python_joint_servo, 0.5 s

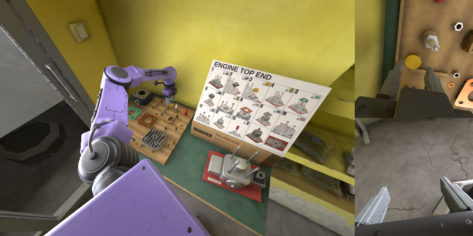R joints 16 27 53 51 -59 -52 37, -101 -287 486, -82 0 -57, 0 100 0, 94. L joints 106 65 44 63 -46 -78 -58, 513 578 876, 0 0 -100, -94 -33 0, 44. Torso joints 777. Base. Head 48 50. Camera 102 57 1489, 43 47 -77, 74 -68 0
right.servo_j([0.283, 0.465, 0.922, 0.893, -1.029, -0.906, 0.638])
right.gripper.move(0.094)
left.servo_j([1.849, 1.132, 0.770, 1.097, -0.804, -1.360, -1.012])
left.gripper.move(0.044)
torso.move(0.777)
base.move(0.000, 0.000, 0.000)
head.move(0.829, 0.872)

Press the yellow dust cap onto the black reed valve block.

left.servo_j([1.762, 1.081, 0.769, 1.047, -0.780, -1.280, -1.054])
